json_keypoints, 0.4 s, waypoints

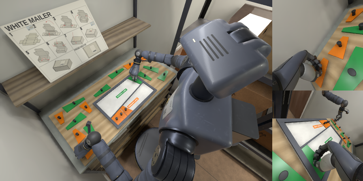R 438 -363 39, 3 0 -100, -7 100 0, 7, tips 15 35 124, 24 58 125, 6 56 125, -10 43 56, -22 41 51. L 497 302 37, 0 0 -100, -71 -71 0, 6, tips 15 -34 124, 24 -55 125, 6 -56 125, -10 -42 56, -22 -41 51. Base. Camera 164 291 889, 21 -52 -83, -92 -39 1
{"right": {"points": [433.5, -363.2, 158.8, 438.6, -376.1, 38.8, 436.8, -349.1, 38.9], "thumb": [15.1, 34.8, 124.0], "index": [23.6, 57.8, 124.7], "middle": [5.7, 55.9, 125.5], "ring": [-10.0, 43.1, 55.9], "little": [-21.7, 41.4, 50.8]}, "left": {"points": [496.9, 302.0, 156.7, 487.3, 292.5, 36.7, 506.0, 311.2, 36.6], "thumb": [15.0, -34.2, 123.8], "index": [23.9, -54.8, 125.0], "middle": [6.0, -56.4, 124.7], "ring": [-10.3, -42.1, 55.7], "little": [-22.0, -41.4, 50.6]}, "base": [0.0, 0.0, 0.000]}

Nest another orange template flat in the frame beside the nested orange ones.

{"right": {"points": [433.7, -363.2, 165.4, 438.9, -379.8, 45.4, 436.7, -345.5, 45.5], "thumb": [15.3, 30.9, 124.4], "index": [23.8, 62.6, 125.1], "middle": [5.7, 60.6, 125.9], "ring": [-10.1, 43.4, 55.7], "little": [-21.3, 41.4, 50.8]}, "left": {"points": [493.7, 292.0, 203.2, 486.6, 284.9, 83.2, 500.7, 299.0, 83.2], "thumb": [16.0, -46.5, 120.1], "index": [22.0, -49.4, 123.1], "middle": [6.4, -51.9, 122.7], "ring": [-9.7, -41.3, 56.8], "little": [-21.4, -41.0, 50.7]}, "base": [0.0, 0.0, 0.001]}
